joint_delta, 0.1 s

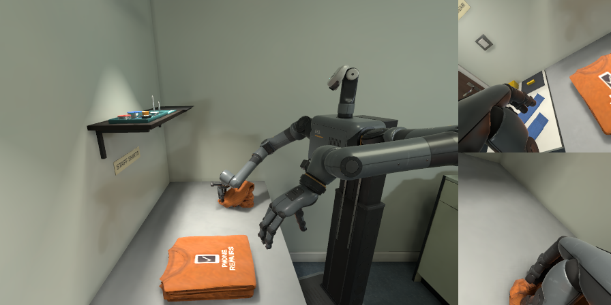R joints 26 54 -55 83 30 -87 133, 526 -438 20, 1 1 -100, -7 -100 -2, 19, tips 16 21 124, 24 55 125, 6 59 125, -14 59 121. L joints 72 106 -75 106 -87 47 -159, 543 360 352, -1 -1 -100, -100 0 1, 96, tips 17 13 122, 29 -106 123, 6 -107 125, -18 -107 121. Torso joints 760. Base. Camera 808 785 722, -26 -92 -29, -96 27 -2

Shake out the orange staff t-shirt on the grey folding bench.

R501496496492497501500482t501501500i499493499m500495500r500495500 L501497501499498502502500 B500500500
